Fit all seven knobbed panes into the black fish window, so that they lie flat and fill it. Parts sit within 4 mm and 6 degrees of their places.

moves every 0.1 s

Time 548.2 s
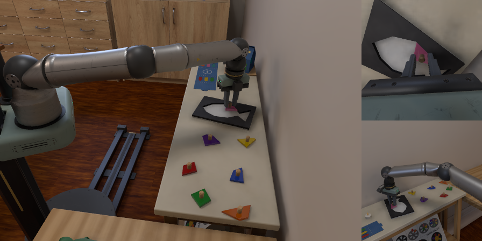C537 R551650477499600499595501531025e473584434

R500500500
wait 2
R500492500
R500484499500500500509
R499476493501503500500
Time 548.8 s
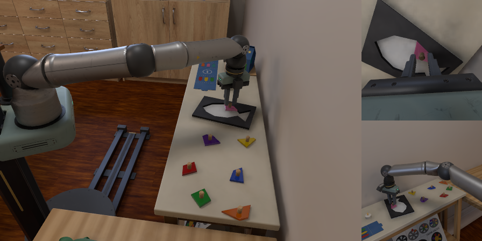C537 R551647477499600499595501531031e473582434

R499472485502506500500
R497479470503508501500
R496489457503509501500
R496497449503511501500
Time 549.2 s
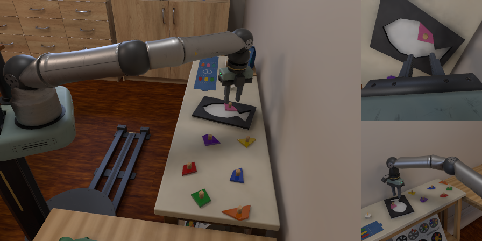C537 R550638465499600503598501520034e470577424

R495499448503511500500
R495500448504511500500
R495499447504511500500
R495500447504511500500
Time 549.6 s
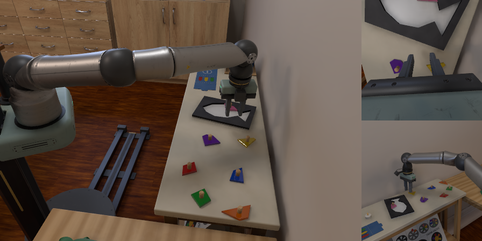C537 R548638442499600508600500503034e463575406

R496500447503511500500
R496500447503510500500
R495500447504510500500e484495477
R495500446504511500500e485494480
